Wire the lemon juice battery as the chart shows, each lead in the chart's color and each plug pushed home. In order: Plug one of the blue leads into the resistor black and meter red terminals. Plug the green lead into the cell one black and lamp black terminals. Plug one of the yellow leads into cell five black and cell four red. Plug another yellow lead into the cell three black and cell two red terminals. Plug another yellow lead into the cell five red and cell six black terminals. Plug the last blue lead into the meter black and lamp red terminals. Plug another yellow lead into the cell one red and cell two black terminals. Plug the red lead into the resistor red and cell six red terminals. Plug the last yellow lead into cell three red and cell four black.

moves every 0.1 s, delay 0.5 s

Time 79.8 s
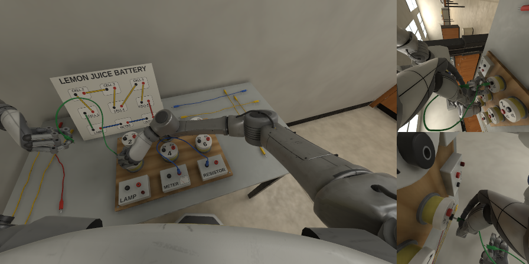C554 R424629315409542505494500400000t518540622i519561624m507549567r489547560e552593324 L396597316576556534458501591000t518458622i520437623m507451568r489454560e349526249

R501504499t499513495 Lt500489496
Rt499513495 Lt500489496
R502502499t499513494 Lt500489496
Rt499513494 Lt500489496
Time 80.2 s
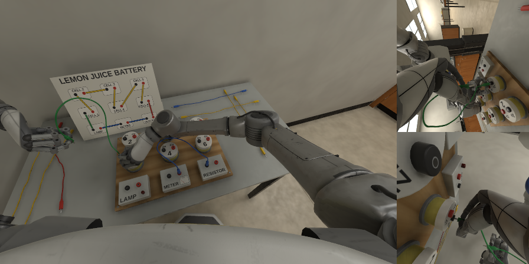C554 R425630315409542505494500400000t518540622i519561624m507549567r489547560e553594324 L396597316576556534458501591000t518458622i520437623m507451568r489454560e349526249

Rt499513494 Lt500489496
Rt499513494 Lt501489496
Rt499513495 L502498499t501489496
Rt499513495 Lt501489496
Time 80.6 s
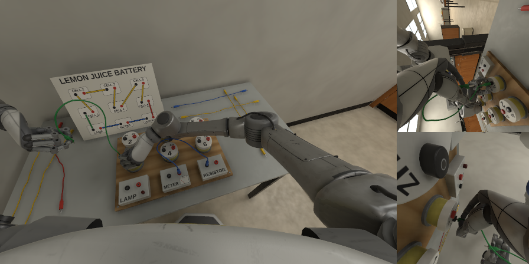C554 R425631315409542505494500400000t518540623i519561624m507549567r489547560e553595324 L396597316576556534458501591000t518458622i520437623m507451568r489454560e349526249

Rt499507497i501493497 Lt501489496
R501500499t500501500i500499500 Lt501489496
R501499499t500499500i500501500
Rt500499500
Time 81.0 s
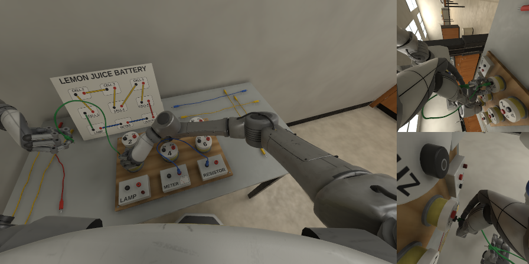C554 R425631315409542505494500400000t518540622i519561624m507549567r489547560e553595323 L396597316576556534458501591000t518458622i520437623m507451568r489454560e349526249

R501496499t500499500i500501500
R501490499t500498500i500501500
R500484499t499496500i499505500 L501499498
R498483499i499504500
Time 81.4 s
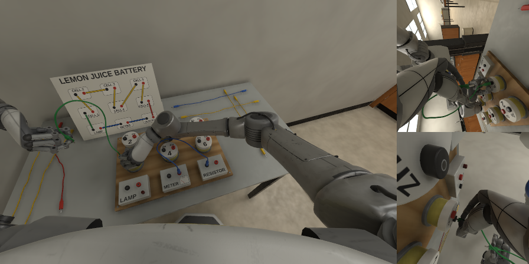C554 R425631315409542505494500400000t518540623i519561624m507549567r489547560e553595323 L397597316576556534458501591000t518458622i520437623m507451568r489454560e349526249

R497486498t500499500i500501500m500499504r500499503
R496492498m500499506r500497506
R497497498m500499506r500498508
Rm499500507r500498507
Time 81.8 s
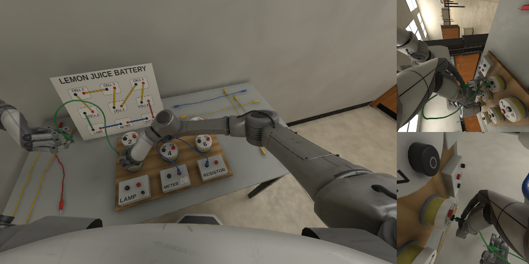C554 R425629315410542505494500400002t518538623i519563624m507549567r489547560e553594324 L397597316576556534458501591000t518458622i520437623m507451568r489454560e349526249

Rm499499505r500500505
Rt500502500i500498500m500499506r500500503
Rt501506500i500495500
Rm500500502
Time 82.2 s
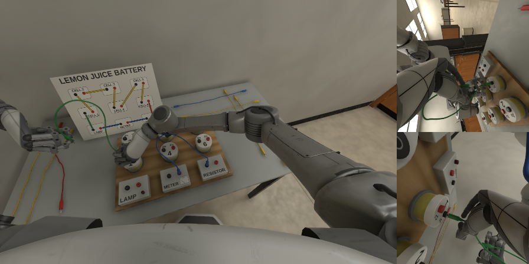C554 R423624315410542505494500400004t517536623i519565624m507548572r489544564e552590326 L397597316576556534458501591000t518458622i520437623m507451568r489454560e349526249

Rt501506500i501495500
R501500499t500501500i501495500
R501502499t500503499i500498499
R501504498t501507498i501494497m500500499r500500499
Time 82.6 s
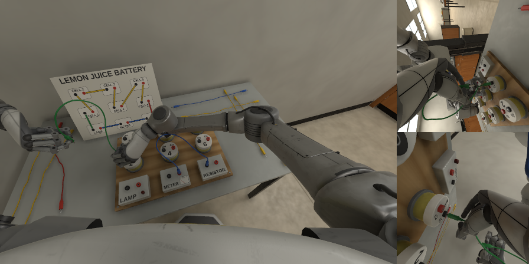C554 R423624315410542505494500400002t517537623i519564624m507547579r489544571e552590326 L397597316576556534458501591000t518458622i520437623m507451568r489454560e349526249

R501505499t501511496i501491495m500500497r500500497
R501506499t501513495i502489494m500500496
R501507499t501512495r500500497
R501509499t501511496i502490495m500500497r500500497
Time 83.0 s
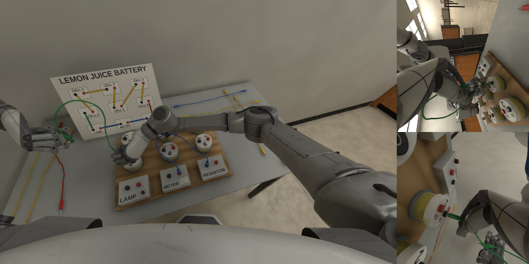C554 R423624315410542505494500400000t518541623i519560625m507547580r489544571e552591326 L397597316576556534458501591000t518458622i520437623m507451568r489454560e349526249

R501511499t501511496m500500497r500500497
R501513500t501511496m500500497r500501497
Rt501511496m500500497r500501497
hold
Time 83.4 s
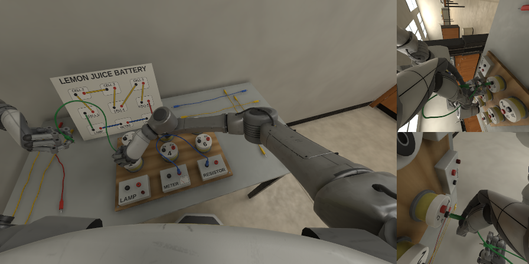C554 R422626315409542505494500400000t518543622i519559624m507547577r489544568e551592325 L396597316576556534458501591000t518458622i520437623m507451568r489454560e349526249

R502508499t501512496m500500497r500501497
R502508499500500500500
Rt501512496m500501497r500501498
hold
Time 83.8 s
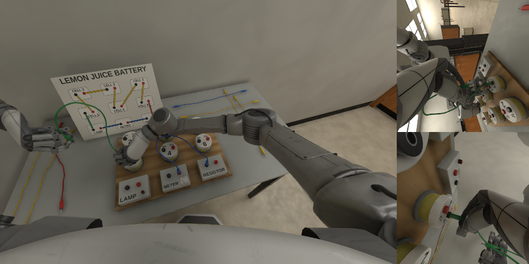C554 R422627315409542505494500400000t518542622i519558623m507547573r489544564e550592325 L396597317576556534458501591000t518458622i520437623m507451568r489454560e348526249

Rt501508497i501493497
R502507499t500502499i500498499m500499501
R502506499t500499500i500501500r500500501
R503504499
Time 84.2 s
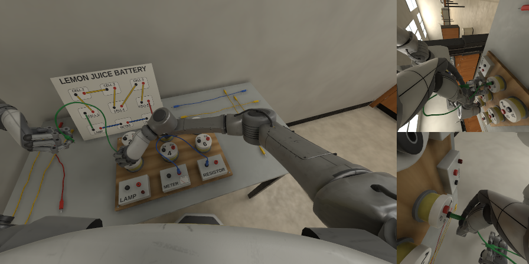C554 R422627315410542505494500400000t518542622i519559623m507547569r489546561e550592325 L396597317576556534458501591000t518458622i520437623m507451568r489454560e348526249

R503498498t500501499i500500499 L503499498
R504493498t500501499i500500499 L509502492t503489496
R507490498t500499499i500502499 L516506486501499500500
R513486498t499495499i499506499m500500504r500498503 L526512479501499499500
R520483498500499500500t499492499i499508499m500500507r500499505 L533517474501499498500t504489496
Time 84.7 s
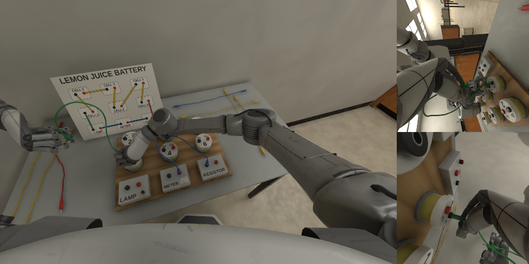C554 R422628315410543505494500400000t518539623i519561624m507547569r489546561e550592325 L396597317576556534458501591000t518458622i520437623m507451568r489454560e349526249

R526478499500498499500t499494500i499506500m500500507r500499506 L537520472501499498500t504489496
R530473500500496497500t500498500m500500506r500499506 L538521471501499499500t504489496
R533465501500493495500r500499505e520462515 L538521470501499499500t504489496
R534460501500490493500 L538521470501499498500t504489496
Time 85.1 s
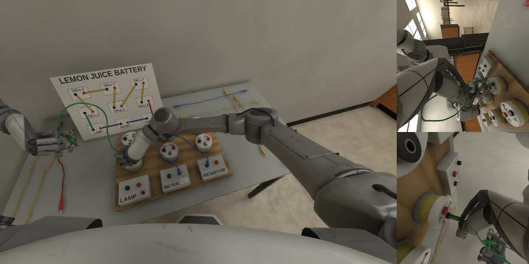C554 R424626315410542505494500400000t518538622i519562623m507547570r489546561e552592325 L401600313575555535458500591000t518458622i520437623m507451568r489454560e350523249

R534459502500489492500m499501502 L536521471501499498500t504489496
R531462502500490493500 L532522474t504489496
R523471501500492495500 L524523481501500499500t504489496
R514481500500494496500 L515524488t504489496
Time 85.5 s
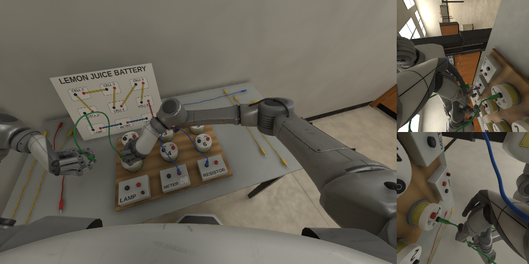C554 R435616315411545502498500400010t517532622i518570623m507546578r489544569e561585329 L417609302576553537456500590000t518458622i520437623m507451568r489454560e350520248

R506491500 L506525495500500500500t504489496e495534498
R502497500 L502523498t504489496e496529498
L501517499t504489496e498521500
L501510498t504489496e499514499
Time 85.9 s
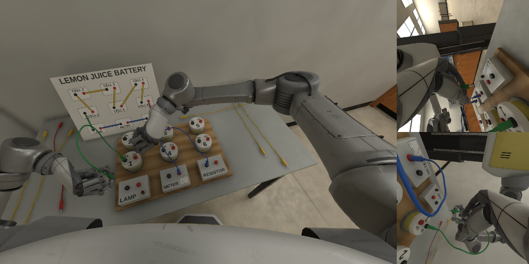C554 R449600315416554490512501401011t517532622i518570623m506547580r489544571e569566334 L431618291577550539455500589000t518458622i520437623m507451568r489454560e348528246

L501504499t504489496
Lt504489496
Lt505489496
Lt505489496
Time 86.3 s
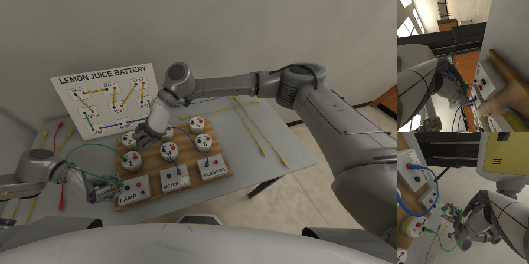C554 R451597316418556487516500401011t517532622i518570623m506547580r489544571e570561335 L433628289578549539455500589000t518458622i520437623m507451568r489454560e345542244

Lt505489496
Lt505489496
L502500498t505489496
L503502497t505489496
L503503497t505489496
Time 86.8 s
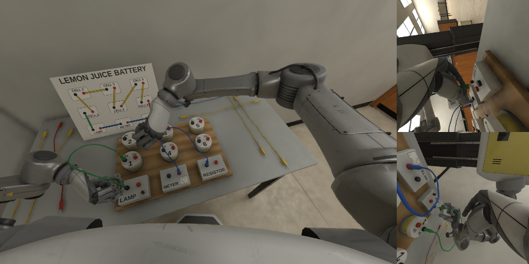C554 R451597316418556487516500401011t517532622i518570623m506547580r489544571e570561335 L433630289577550539455500589000t518458622i520437623m507451568r489454560e345546244

L502503498t505489496
L501503499t505489496
L500504500t505489496
L500504500t505489496
L501503499t505489496
L500503499t505489496
